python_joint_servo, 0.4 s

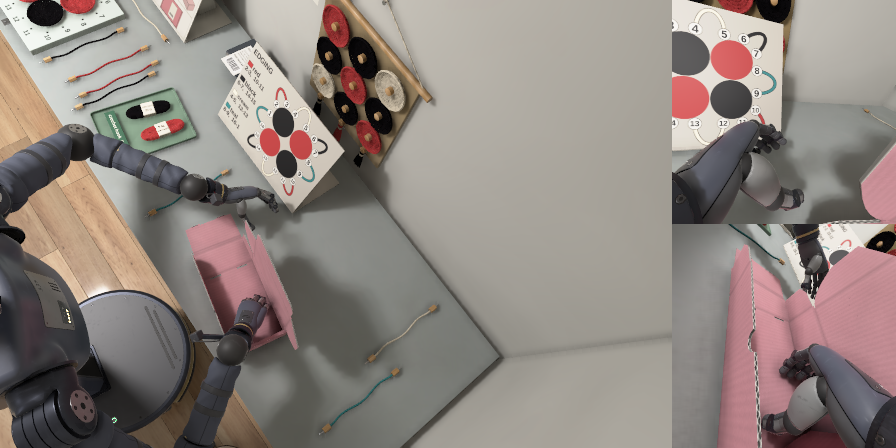R joints 14 42 -33 115 42 -61 -12, 468 -172 818, 14 -9 -99, 63 77 2, 62, tips 17 2 124, 21 77 125, 4 80 125, -13 85 122, -28 87 109. L joints 46 37 -69 90 18 -27 100, 629 69 863, 23 -71 -67, -97 -21 -11, 70, tips 15 -4 124, 21 -89 125, 4 -89 125, -13 -90 121, -28 -91 108. Torso joints 705. Camera 382 -348 2169, 31 21 -93, 85 -49 17
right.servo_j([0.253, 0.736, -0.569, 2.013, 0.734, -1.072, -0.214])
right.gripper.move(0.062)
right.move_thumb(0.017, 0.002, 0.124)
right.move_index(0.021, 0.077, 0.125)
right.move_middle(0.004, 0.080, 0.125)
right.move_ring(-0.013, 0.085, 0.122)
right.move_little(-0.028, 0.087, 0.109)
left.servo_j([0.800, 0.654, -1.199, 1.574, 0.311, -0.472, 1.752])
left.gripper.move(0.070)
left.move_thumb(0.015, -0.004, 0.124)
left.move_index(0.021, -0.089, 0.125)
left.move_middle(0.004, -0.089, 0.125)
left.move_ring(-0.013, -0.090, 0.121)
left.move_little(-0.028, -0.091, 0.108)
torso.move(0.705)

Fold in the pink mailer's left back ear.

right.servo_j([0.239, 0.729, -0.578, 1.958, 0.731, -1.022, -0.249])
right.gripper.move(0.037)
right.move_thumb(0.016, 0.023, 0.123)
right.move_index(0.021, 0.078, 0.125)
right.move_middle(0.004, 0.081, 0.124)
right.move_little(-0.028, 0.086, 0.109)
left.servo_j([0.814, 0.645, -1.210, 1.555, 0.328, -0.468, 1.744])
torso.move(0.704)
